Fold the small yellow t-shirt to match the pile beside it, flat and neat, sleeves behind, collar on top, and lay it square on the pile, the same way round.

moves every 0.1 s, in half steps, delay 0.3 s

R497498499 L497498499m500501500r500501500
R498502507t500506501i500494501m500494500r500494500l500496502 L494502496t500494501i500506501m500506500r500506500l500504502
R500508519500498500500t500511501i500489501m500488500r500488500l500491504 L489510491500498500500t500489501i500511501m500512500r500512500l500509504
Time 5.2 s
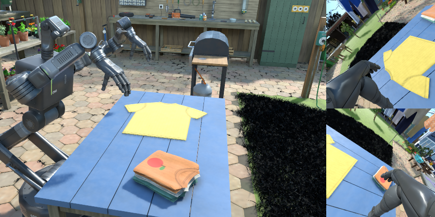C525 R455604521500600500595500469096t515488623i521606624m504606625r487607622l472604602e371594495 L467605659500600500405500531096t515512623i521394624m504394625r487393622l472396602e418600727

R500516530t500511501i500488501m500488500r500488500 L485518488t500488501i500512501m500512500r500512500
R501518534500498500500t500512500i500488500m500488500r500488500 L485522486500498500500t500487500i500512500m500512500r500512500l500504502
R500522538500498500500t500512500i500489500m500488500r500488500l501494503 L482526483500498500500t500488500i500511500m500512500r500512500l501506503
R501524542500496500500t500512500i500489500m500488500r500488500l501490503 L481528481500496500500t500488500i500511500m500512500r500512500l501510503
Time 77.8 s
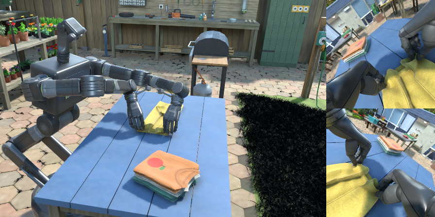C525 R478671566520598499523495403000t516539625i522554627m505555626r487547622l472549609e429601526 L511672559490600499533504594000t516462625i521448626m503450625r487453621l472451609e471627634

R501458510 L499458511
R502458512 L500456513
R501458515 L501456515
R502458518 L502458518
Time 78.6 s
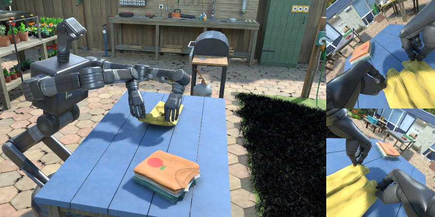C525 R479655571519598499522495403000t516539625i522553627m505555626r487547622l472549609e428593530 L512655564490600500532503595000t516462625i521448626m506450625r487453621l472451609e473618638

R505474521e503492522 L504474524
R505476521e502488525 L501474521
R502482518e503494520 L502480518
R501486515 L501486515
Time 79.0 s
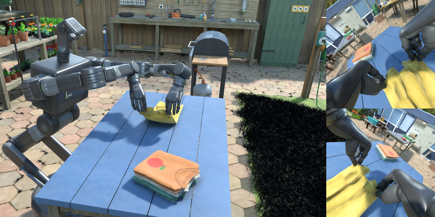C525 R480649575519598500522495403000t516539625i522553627m505555626r487547622l472549609e429594532 L513649568490600500532503595000t516462625i521448626m506450625r487453621l472451609e473616641

L500492506
R498494501
hold
L496498499
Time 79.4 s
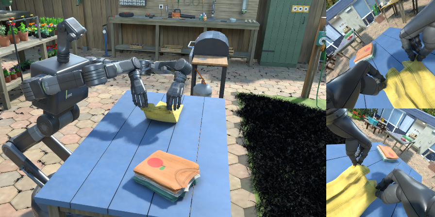C525 R481645580519598499522495403000t516539625i522553627m505555626r487547622l472549609e429592537 L514645572490600500532503595000t516462625i521448626m506450625r487453621l472451609e473614643

hold
hold
hold
hold
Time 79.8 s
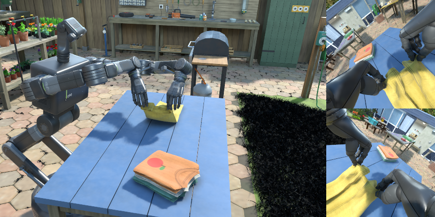C525 R482645580519598499522495403000t516539625i522553627m505555626r487547622l472549609e429592537 L514645572490600500532503595000t516462625i521448626m506450625r487453621l472451609e473614643

B499506500
B498517500
B496530500
B495541500
B494549500
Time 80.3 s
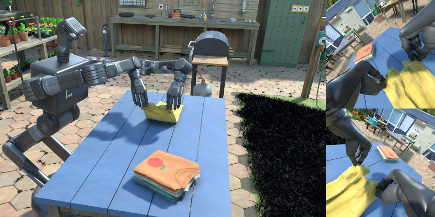C525 R482645580519598500522495403000t516539625i522553627m505555626r487547622l472549609e429592538 L514645573490600500532503595000t516462625i521448626m506450625r487453621l472451609e474614644

B493554500
B492557500
R497498499 B493555500
B494549500
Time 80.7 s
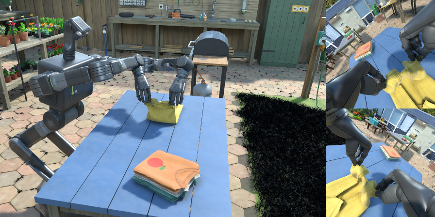C525 R486645597519598500523495403000t516539625i522553627m505555626r487547622l472549609e433592554 L518645589490600500532503595000t516462625i521448626m506450625r487453621l472451609e478614661

B495542500
R496498493502500499500 B496532500
B497519500
R496498493
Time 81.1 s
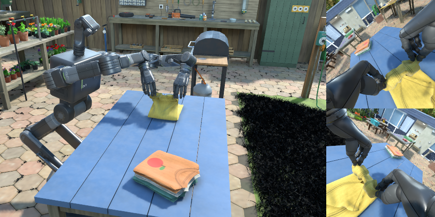C525 R492645621519598499523495403000t516539625i522553627m505555626r487547622l472549609e439592577 L524645613490600500532503595000t516462625i521448626m506450625r487453621l472451609e483614684

hold
hold
hold
hold
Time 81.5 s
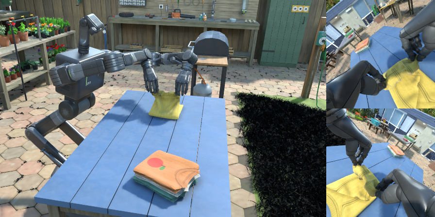C525 R494645630519598500522495403000t516539625i522553627m505555626r487547622l472549609e441592586 L526645622490600500532503595000t516462625i521448626m506450625r487453621l472451609e486614693

hold
hold
hold
R497498499 L497498499
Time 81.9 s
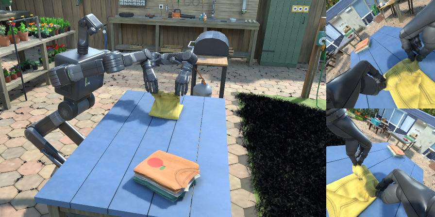C525 R494645629519598500522495403000t516539625i522553627m505555626r487547622l472549609e441592586 L526645622490600500532503595000t516462625i521448626m506450625r487453621l472451609e486614693

R499504504 L498504507
R502510512502500499500 L500510513502500499500
R504516518504500499500 L502516518504500499500
R503520520504500499500 L504520518504500499500
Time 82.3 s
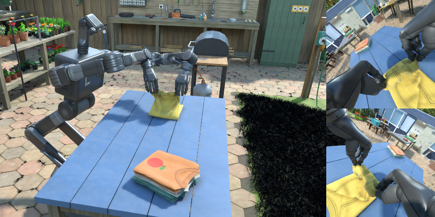C525 R494645629519598500522495403000t516539625i522553627m505555626r487547622l472549609e441592586 L526645622490600500532503595000t516462625i521448626m506450625r487453621l472451609e485614693

R502524518504500499500 L503524520504500499500
R505528520505498496500 L503528520506500498500
R505530520505498496500 L503530520506500498500
R502534518506500498500 L502532518506500498500
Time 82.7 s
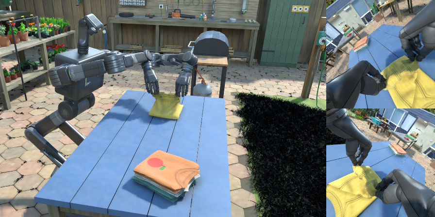C525 R495649633519598502522497403000t516539625i522553627m505555626r487547622l472549609e442594589 L527649625491600502532501595000t516462625i521448626m506450625r487453621l472451609e486616695

R502534518506500498500 L502534518506500498500
R503532516506500498500 L501532516
R503530514e506534506 L501530515504500499500
R499528511504500499500e507544502 L501528510504500499500
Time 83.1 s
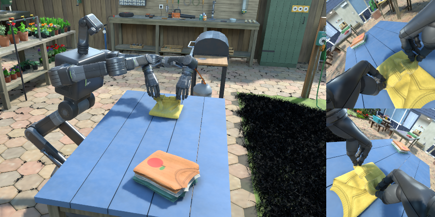C525 R496656637521598505523500403000t516539625i522553627m505554626r487547622l472549609e443598591 L528655630492600506532497595000t516462625i521448626m506450625r487453621l472451609e486619698

R498524507504500499500e506540500 L500524506504500499500
R497518505504500499500e503520501 L497518505504500499500
R499510503e501510502 L497510503
hold
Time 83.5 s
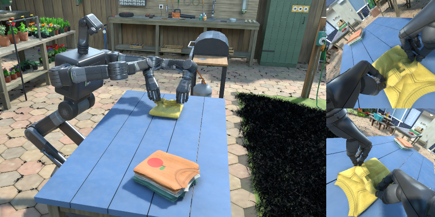C525 R497662641522597508523503403000t516539625i522553627m505554626r487547622l472549609e445605593 L529663633493599508532494595000t516462625i521448626m506450625r487453621l472451609e486622700

hold
hold
hold
hold
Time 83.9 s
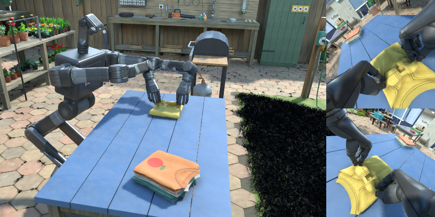C525 R497665642522597509523504403000t516539625i522553627m505554626r487547622l472549609e445608593 L530665634493599510532493594000t516462625i521448626m506450625r487453621l472451609e486623700

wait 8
R496500499502500499500t505540478i496474488m500488494r500501500l500501501 L498500501502502499500t504458477i497526487m499510494r500499500l500498500
R494502500504500499500t502521490i498492496m500499497r500509501l498508502 L498502501504502499500t501478490i499510495m498499498r500491501l499493501
R492504501506500498500t500495498i499510499m500512499r499519501l499518501 L497502499503500497500t499505498i500490499m498488499r500483501l498482501
R492504501506500498500t499484500i499519500m500516500r500519500l500520500 L498502501505500496500t499518500i499482499m499484500r499474502l500476500
R494500500506500498500t499480500i499519498m500516500r501512499 L496500501506500498500t499520500i499481499m500483500r500483500l501482499
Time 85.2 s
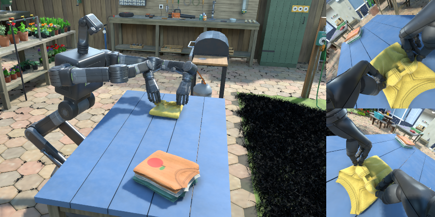C525 R497665642522597510523504403000t516538625i522553626m504554626r487547622l472550609e445608593 L530666634493599510533492594000t516462625i521447626m506450625r487453621l472451609e486623700

R496496499506500498500i500514498m500509500r501509499l501508499 L495498497508500497500m500487500r501491499l502492499
R497494497508500497500t500495500i500504499m500503500l501505499 L494496496508500497500t500504500i500496500m500494500l501497499
R499494496508500499500 L494494496508500497500
R498494494508500499500l501502500 L496494495508500497500l500499500
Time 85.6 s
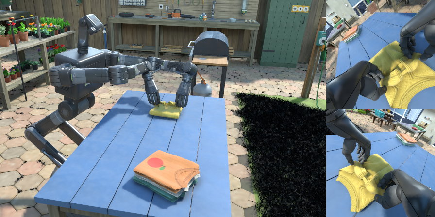C525 R496666642523596513523508403028t515526624i521568626m504569625r487567622l471570610e445609591 L530666634495599514533489594027t515475624i521432625m504434625r487429623l471428610e486623699

R497496497508500497500t500501500 L496494495508500497500i500501500
R497496497508500497500 L494496496508500497500
R497494497508500497500 L495496497508500497500
R497494497508500497500 L495496497508500497500
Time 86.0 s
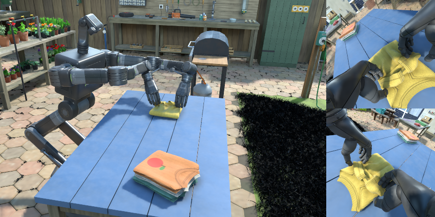C525 R496666642524595519523513404036t515521624i521572625m504572625r488572621l472575609e445609588 L529666634496598519533483593036t515479624i521427625m504428625r488427622l472425609e486622697

R497496499508500497500 L495494497506500498500
R499498504 L497496505504500499500
R502498512 L501498515
R503500520 L503500520
